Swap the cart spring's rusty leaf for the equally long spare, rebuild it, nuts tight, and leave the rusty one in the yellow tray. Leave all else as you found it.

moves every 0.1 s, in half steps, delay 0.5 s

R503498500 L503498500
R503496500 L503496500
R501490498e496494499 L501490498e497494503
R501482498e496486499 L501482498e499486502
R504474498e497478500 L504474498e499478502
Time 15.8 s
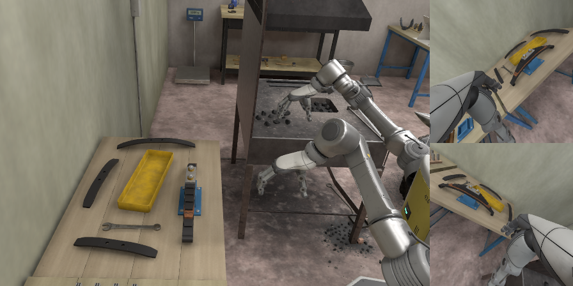C532 R590660573500600500402500518104t509490633i525612635m507613635r489613631e672653624 L557657449500600500598500482104t509510633i525388635m506387635r489387631e614649372

R504468498e497470500 L504466498e497470500
R503460500e497462500 L503460500e496462502
R501454498e496456499 L503454500e497458503
R501448498e493456496 L501448498e498456506
R501446498e493458496 L501446498e498456506
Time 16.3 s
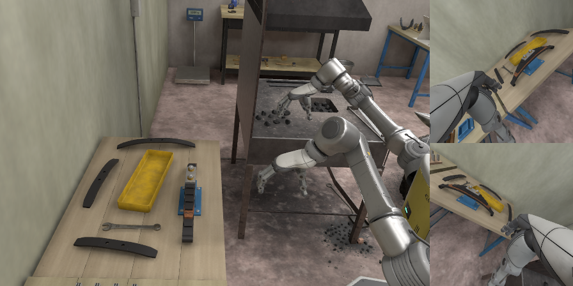C532 R590658573500600500402500518104t509490633i525612635m507613635r489613631e672651624 L557655449500600500598499482104t509510633i525388635m506387635r489387631e614647372

R503452500e494460498 L503454500e496460505
R503454500e496460499 L503456500e497460503
R503458500e497462500 L501458498e497462503
R503460500e496462499 L501458498e497462503
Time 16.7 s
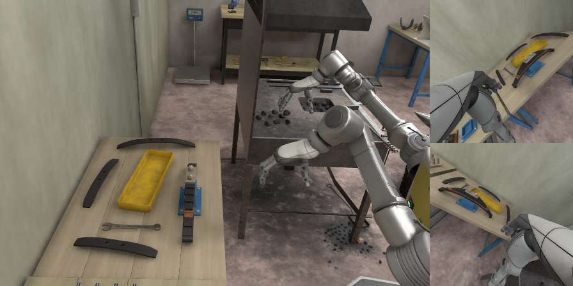C532 R590650573500600500402500518104t509490633i525612635m507613635r489613631e672643624 L557647449500600500598500482104t509510633i525388635m506387635r489387631e614639372

R501460498e496462499 L503462500e497464503
R501460498e496462499 L503462500e499464502
R503462500e496464499 L503462497e499464502
R503460500e496464499 L503460497e497464503
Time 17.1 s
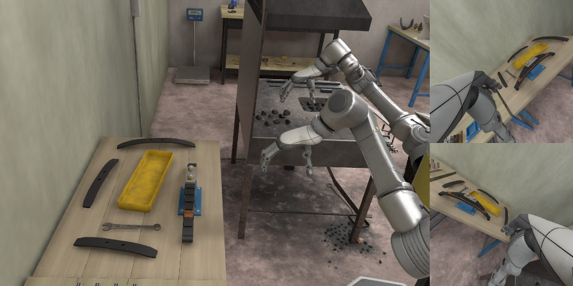C532 R590640573500600500402500518104t509490633i525612635m507613635r489613631e671633623 L557636449500600500598499482104t509510633i525388635m506387635r489387631e614629373

R504460498e496464499 L503460500e497464503
R503460497e496464499 L503460500e496464505
R501460498e496464499 L503460500e496464505
R503460500e496464499 L503460500e497464503
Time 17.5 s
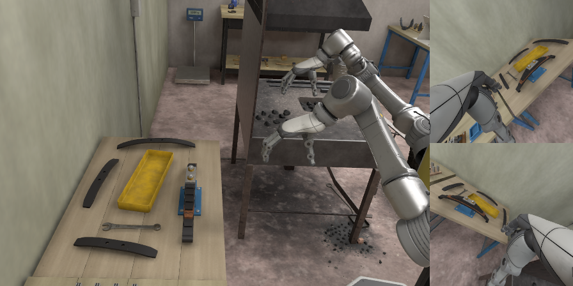C532 R590631573500600500402500518104t509490633i525612635m507613635r489613631e671625623 L557628449500600500598500482104t509510633i525388635m506387635r489387631e614621373

R503460500e496464499 L503458500e497464503
R503462500e496466499 L503462497e496466502
R501458498e496464499 L501460498e496464502
R503458497e496462499 L501460498e497462503
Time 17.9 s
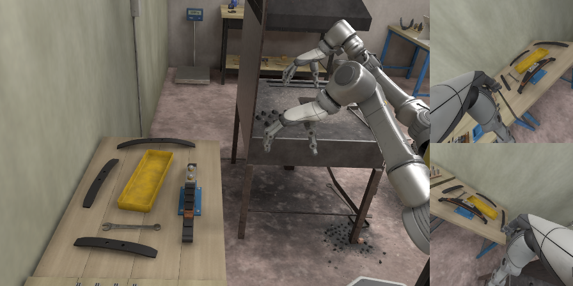C532 R590623573500600500402500518104t509490633i525612635m507613635r489613631e671616623 L557620449500600500598500482104t509510633i525388635m506387635r489387631e614612373

R504460498e496464499 L503460500e497462503
R503462500e497464500 L504462498e497464500
R503456500e496460499 L504456498e497460503
R503458500e496462499 L503458500e497462503
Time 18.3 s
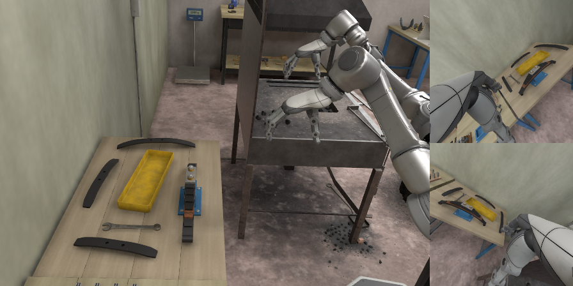C532 R590615573500600500402500518104t509490633i525612635m507613635r489613631e671608623 L557611449500600500598500482104t509510633i525388635m506387635r489387631e614604373

R501460498e496464499 L503458500e496464505
R501460498e496464499 L503460500e497464503
R503460500e496464499 L501460498e497464503
R504462498e496466499 L503462497e496466502
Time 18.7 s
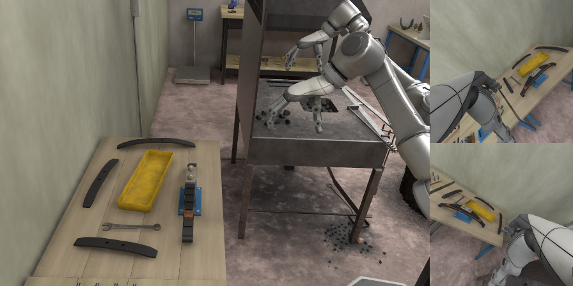C532 R590606573500600500402500518104t509490633i525612635m507613635r489613631e671600623 L557603449500600500598500482104t509510633i525388635m506387635r489387631e614596373

R504460498e496464499 L504460498e496464502
R503458497e496462499 L503460500e497462503
R501460498e494462498 L503460500e497462503
R503460500e496464499 L503460500e497464503
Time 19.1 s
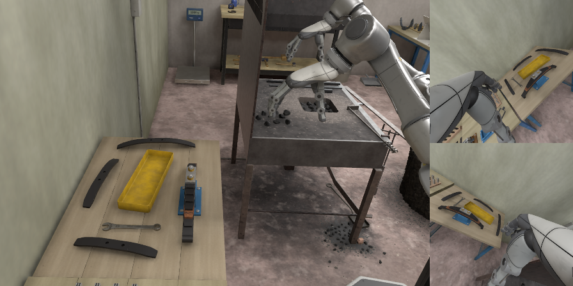C532 R590598573500600500402500518104t509490633i525612635m507613635r489613631e671591623 L557594449500600500598500482104t509510633i525388635m506387635r489387631e614587373

R503464500e497466500 L504464498e497466500
R503472500e499470502 L504472498e497470497
R504480498e497478500 L501480498e497480500
R504490498e496490499 L501490498e496492502
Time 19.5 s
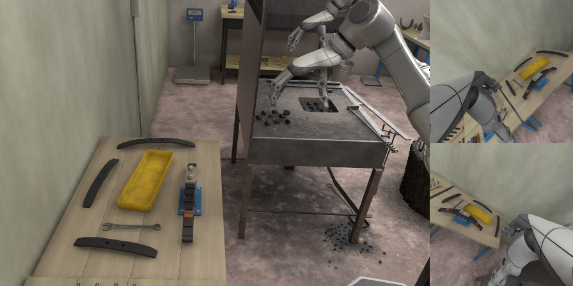C532 R590590573500600500402500518104t509490633i525612635m507613635r489613631e671583623 L557586449500600500598500482104t509510633i525388635m506387635r489387631e614579373

hold
hold
hold
hold
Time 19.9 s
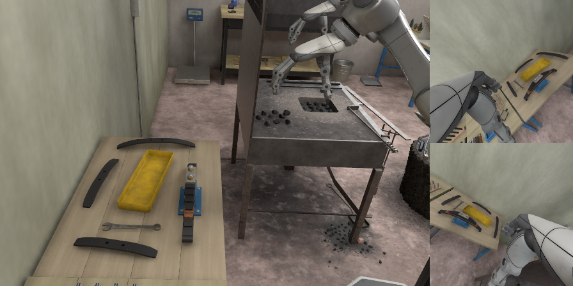C532 R590582573500600500402500518104t509490633i525612635m507613635r489613631e672575624 L557579449500600500598500482104t509510633i525388635m506387635r489387631e615571372

hold
B501500501
B505500502
B511499505
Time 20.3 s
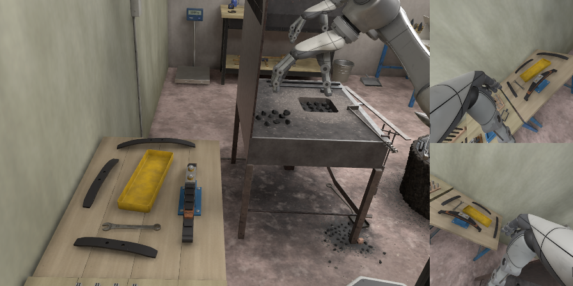C532 R590582573500600500402500518104t509490633i525612635m507613635r489613631e672574624 L557578449500600500598500482104t509510633i525388635m506387635r489387631e614570372

B517498508
B522498511
B527498513
R501498498 B532498516
B537497518
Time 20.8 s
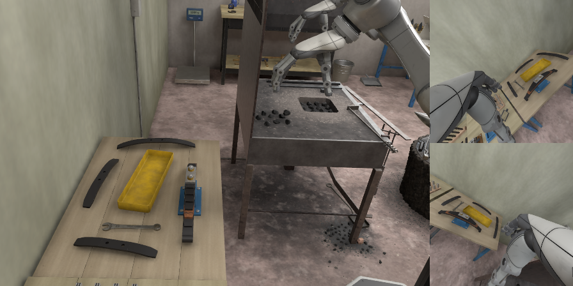C532 R590581573500600500402500518104t509490633i525612635m507613635r489613631e671574624 L557578448500600500598500483104t509510633i525388635m506387635r489387631e614570372

B541497520
B544497522
B547497523
B550497524
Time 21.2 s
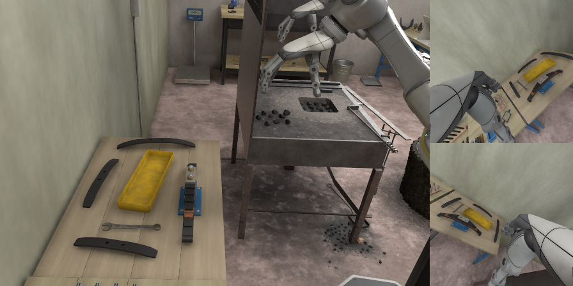C532 R577582571500600500401500514104t509490633i525612635m507613635r489613631e657574625 L548578446501600500599499486104t509510633i525388635m506387635r489387631e608570371

B552497525
B554497526
B555496527
B554496527
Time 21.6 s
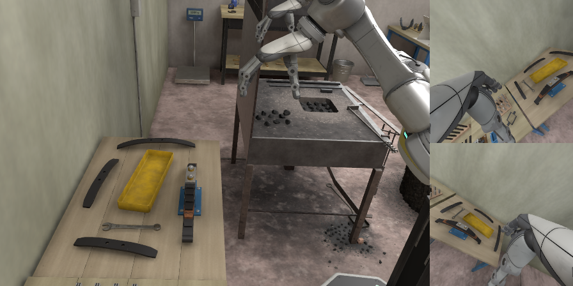C532 R556581567500600500400500509104t509490633i525612635m507613635r489613631e632574625 L534578440500600500600500492104t509510633i525388635m506387635r489387631e598570369

B553497526
B553497526
B551497525
B549497524
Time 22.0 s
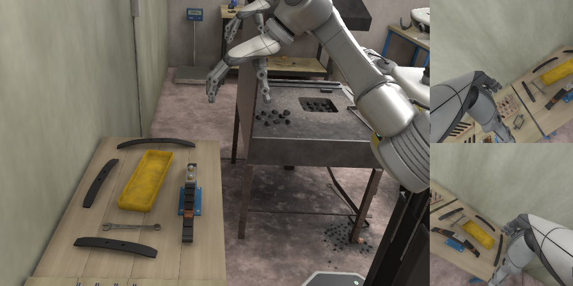C532 R528581559500600500400500501104t509490633i525612635m507613635r489613631e599574623 L515578431500600500600500499104t509510633i525388635m506387635r489387631e585570365

B545497522
B542497521
B539496519
B535495518
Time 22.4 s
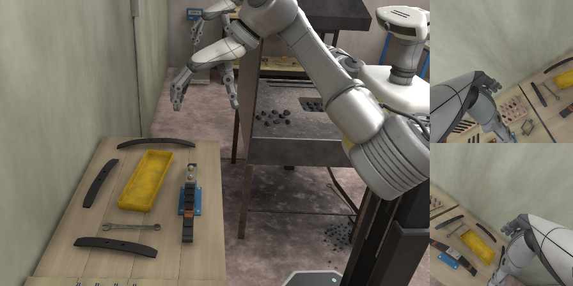C532 R499581549500600500400500493104t509490633i525612635m507613635r489613631e566574618 L497578420500600500600500507104t509510633i525388635m506387635r489387631e572570359

B529495517
B523498513
B518499508
B513500505
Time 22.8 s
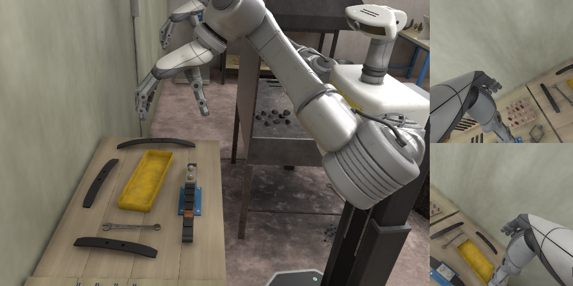C532 R475582539501600500401501487104t509490633i525612635m507613635r489613631e538573611 L481578410501600500599499514104t509510633i525388635m506387635r489387631e561570354

B508501503
hold
hold
hold
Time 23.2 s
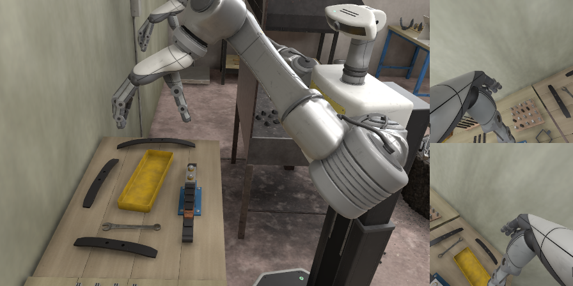C532 R461581529500600500402500481104t509490633i525612635m507613635r489613631e519573607 L474578401500600500598500519104t509510633i525388635m506387635r489387631e555569350

hold
hold
hold
hold
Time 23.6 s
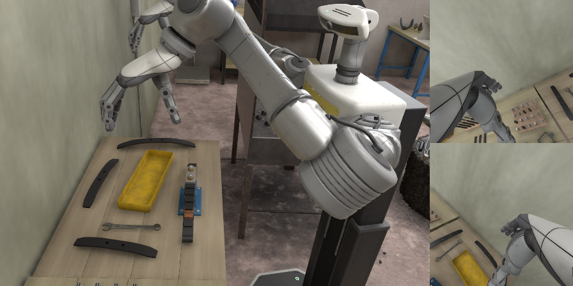C532 R455582528501600500402501481104t509490633i525612635m507613635r489613631e513574605 L469578400501600500598499520104t509510633i525388635m506387635r489387631e552570349

hold
hold
hold
hold
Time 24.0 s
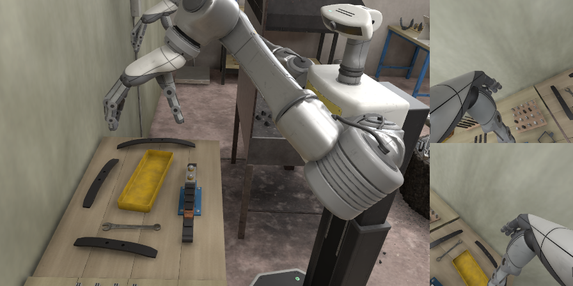C532 R457581528500600500402500481104t509490633i525612635m507613635r489613631e513574605 L471578400500600500598500520104t509510633i525388635m506387635r489387631e552570349

Lr500505501
Lr499529498
Li501500500r499563474
Lr501563447
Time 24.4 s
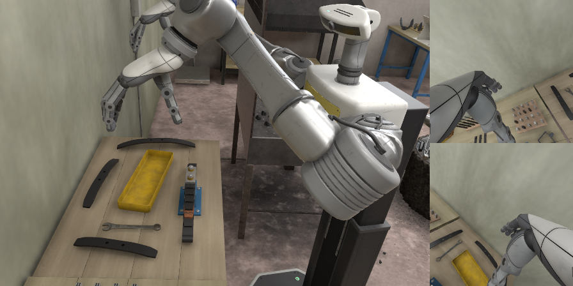C532 R456581528500600500402500481104t509490633i525612635m507613635r489613631e513574605 L470578400500600500598500520104t509510633i525388635m506387635r489387631e552570349

Lr504536446
Lr503510467
hold
Lr500500495
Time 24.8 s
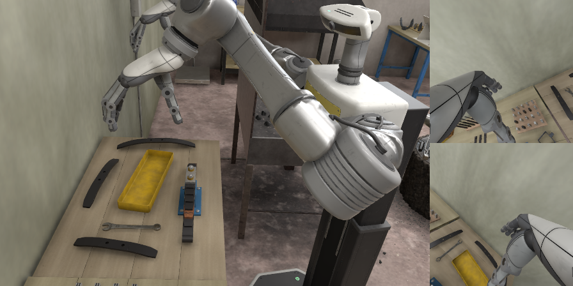C532 R456581528500600500402500481104t509490633i525612635m507613635r489613631e513574605 L470578400500600500598500520104t509510633i525388635m506387635r488395632e552570349

hold
Ri498500500m499486499r500495501
Ri495500500m498458489r499471498 Lr500500499
Ri493500500m499440463r499437474
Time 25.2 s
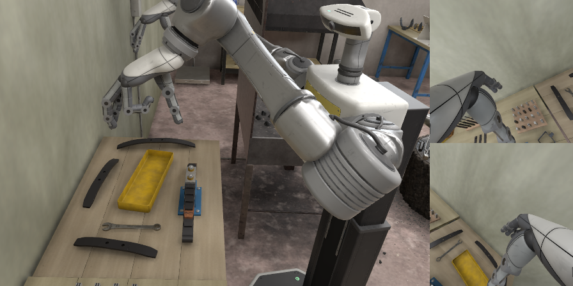C532 R456581528500600500402500481104t509490633i525612635m507613635r489613631e513574605 L470578400500600500598500520104t509510633i526388635m506387635r489456576e552570349

Ri494500499m501451449r501437447
Rm502476457r505464446
Rm501494479r503490468
Rm501499494r499499490
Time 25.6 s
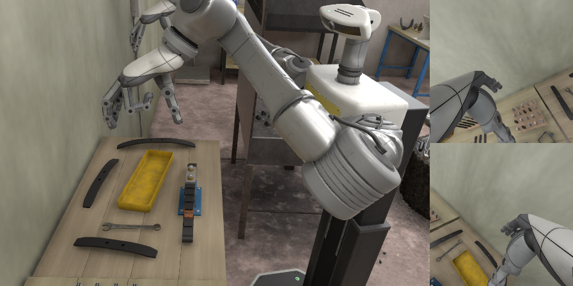C532 R456581528500600500402500481104t509490633i525612635m506610635r489612631e513574605 L470578400500600500598500520104t509510633i526388635m506387635r489456572e552570349

Rr500500495
Rm500500499
R498496499497502503500
R491488495495504509500
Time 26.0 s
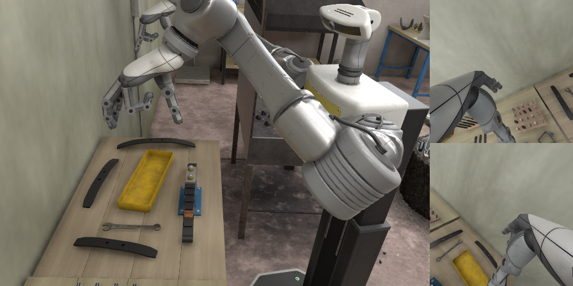C532 R456581528500600500402500481072t509490633i517609635m506548587r490543585e513574605 L470578400500600500598500520104t509510633i526388635m506387635r489456571e552570349

R484480491490504518500e503496500
R476470487486506525500e512492508
R471458485480506533500e515492510
R469446481476504537500e516492512
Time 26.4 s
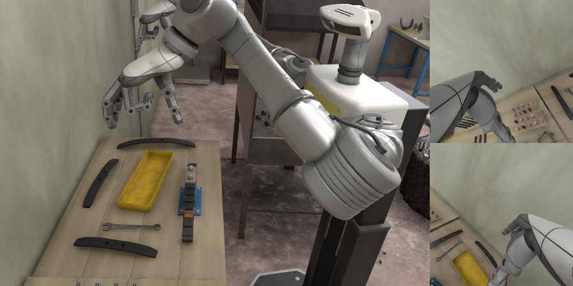C532 R456581528500600500402500481071t509490633i517608636m507547581r490543573e513574605 L470578400500600500598500520104t509510633i526388635m506387635r489456571e552570349

R470436476473502543500e518494513
R472432468472496547500e518498516
R476436458471488549500e515500513
R479448448470480543500e511502509
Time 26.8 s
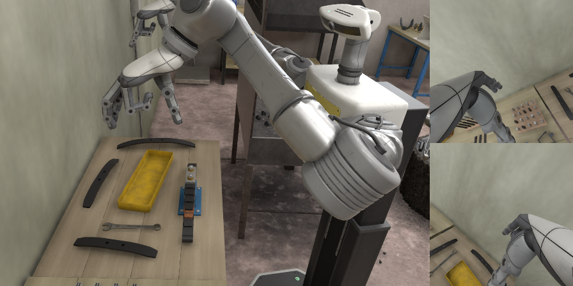C532 R451577526489599493402488484071t509490633i517608636m507547580r490544572e515573606 L470578400501600500598499520104t509510633i526388635m506387635r489456571e552570349

R480470438474472536500e502506504
R482494429478466528500e491510498
R491520423483458522500e487510494
R504546419488452516500e482516493
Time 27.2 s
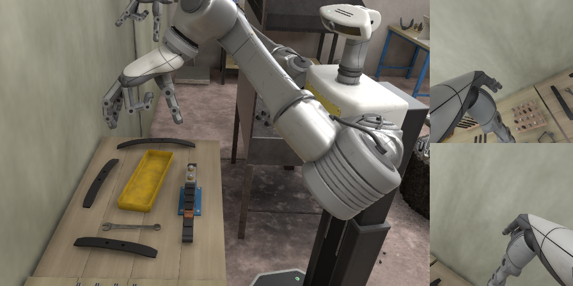C532 R443564520460588476410457490071t509490633i517608636m507547580r490544572e519571608 L470578400500600500598500520104t509510633i526388635m506387635r489456571e552570349

R523570422496446510500e481516491
R542596428503442503500e481518491
R560620441511438494500e482516490
R575642457519438485500e482514490
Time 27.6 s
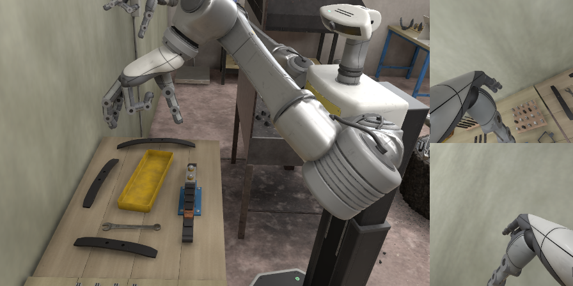C532 R438556506446569452427433486071t509490633i517608636m507547580r490544572e520571609 L470578400500600500598500520104t509510633i526388635m506387635r489456571e552570349

R587660480525438477500e482514490
R597674505533440471500e484514491
R603676534542444467500e488508492
R607678567550448470500e494506498
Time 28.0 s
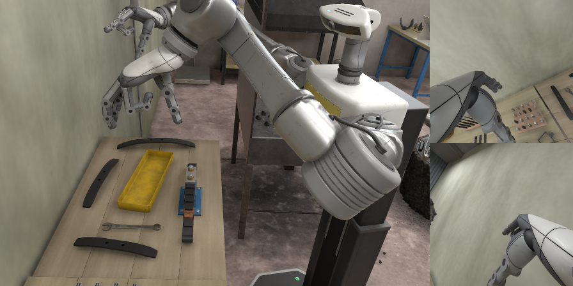C532 R442570488463564433442427463071t509490633i517608636m507547580r490544572e517573608 L470578400500600500598500520104t509510633i526388635m506387635r489456571e552570349

R594668599553454482500e503506505
R572644616550464501500e518504519
R547614616541474520500
R531588604533478529500
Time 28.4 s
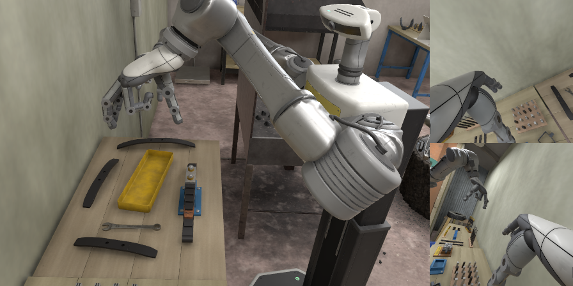C532 R461604483503578437457444429071t509490633i517608636m507547580r490544572e515576607 L470578400500600500598500520104t509510633i526388635m506387635r489456571e552570349

R521568588525480530500
R515552571520482526500
R509538556518486521500 L501500498
R507526541512490516500
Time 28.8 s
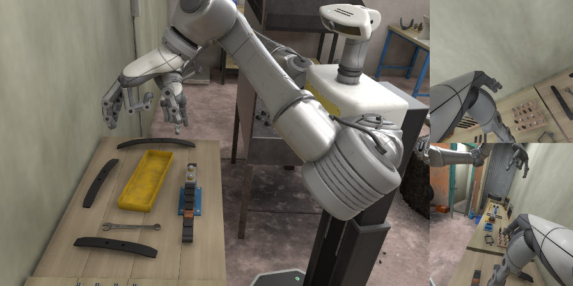C532 R481640503526593473479478405071t509490633i517608636m507547580r490544572e517578610 L470578400500600500598500520104t509510633i526388635m506387635r489456571e552570349

R507516525508494509500
R506506511505498504500
hold
hold
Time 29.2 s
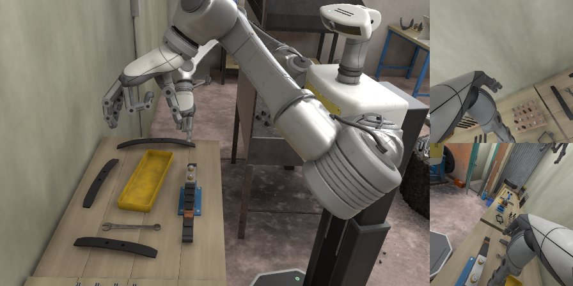C532 R485656523508599493496493400071t509490633i517608636m507547580r490544572e526578617 L470578400500600500598500520104t509510633i526388635m506387635r489456571e552570349

hold
hold
hold
R504498498
